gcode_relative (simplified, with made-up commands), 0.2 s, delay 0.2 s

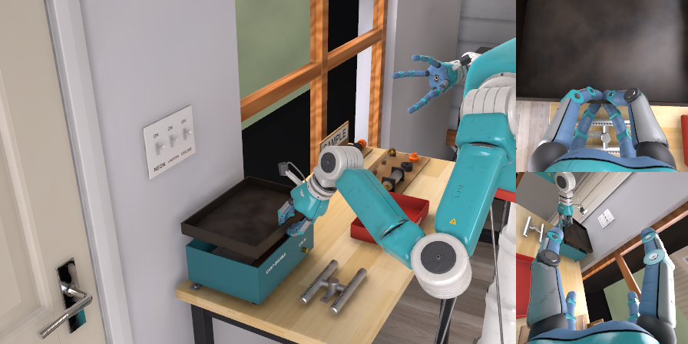R 341 -10 349, 34 94 -7, 94 -33 9, 126, tips 0 -73 123, 72 0 123, 0 72 123, -72 0 123. L 360 475 144, 55 11 -83, 71 -58 40, 8, tips 0 10 120, 8 0 120, 0 -11 122, -11 0 122. Base. Camera -397 1367 824, 62 -66 -42, -74 -67 -4

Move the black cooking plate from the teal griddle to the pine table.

T2 G91 G1 X0.4 Y0.3 Z0.4 A0.0 B-0.6 C0.0 S0.0
